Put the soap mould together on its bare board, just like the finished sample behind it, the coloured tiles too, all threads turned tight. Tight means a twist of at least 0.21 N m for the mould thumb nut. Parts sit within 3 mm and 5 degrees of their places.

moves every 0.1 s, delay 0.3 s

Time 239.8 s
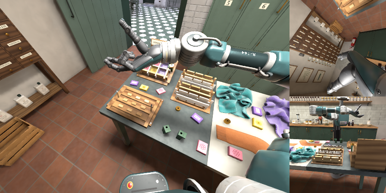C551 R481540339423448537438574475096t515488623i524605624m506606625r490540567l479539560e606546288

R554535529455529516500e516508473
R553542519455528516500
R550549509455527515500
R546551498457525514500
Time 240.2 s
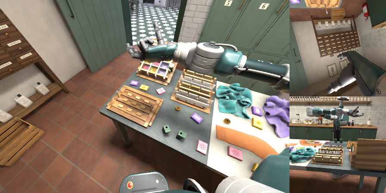C551 R501547356456470585414542470096t515488623i524605624m506606625r490540567l479539560e612548277

R541553488458524513500
R536553478459522512500
R530550471460520511500
R524546465462518510500
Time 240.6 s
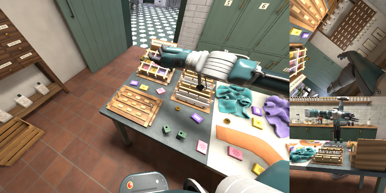C551 R522569360491523597401508489096t515488623i524605624m506606625r490540567l479539560e617552268

R518541461464515509500
R514535459467513508500
R510529459469512508500
R506523459472510507500
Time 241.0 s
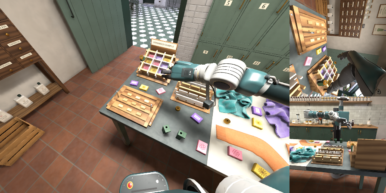C551 R535591348507571570401494516096t515488623i524605624m506606625r490540567l479539560e620556259

R503519461474508506500
R501514464477507505500
R499510469480506504500
R499507473484504504500
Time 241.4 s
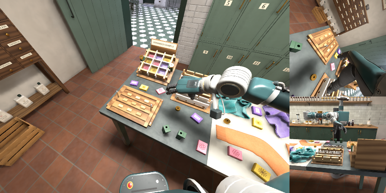C551 R540604330506594534406494533096t515488623i524605624m506606625r490540567l479539560e621558253

R499505478487503503500
R499503483490502502500
R498502489494501501500
R498501494497501501500
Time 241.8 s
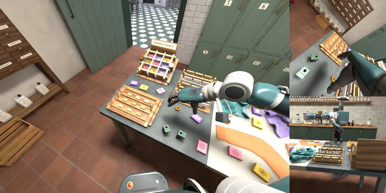C551 R540608317501600508409498541096t515488623i524605624m506606625r490540567l479539560e622559249

hold
hold
hold
R508501494t500505501i500492501m500495500
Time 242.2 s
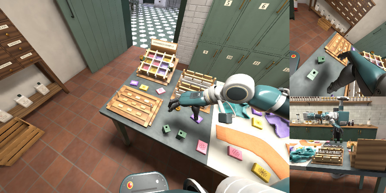C551 R539609313499600500410499543096t515488623i524605624m506606625r490540567l479539560e622560249

R518503488t500510501i500486501m500489500
R531505481t500511501i500486501m500488500
R540507476t500513500i500489500m500488500
R545509474t500511500i500496500m500489500e493519439
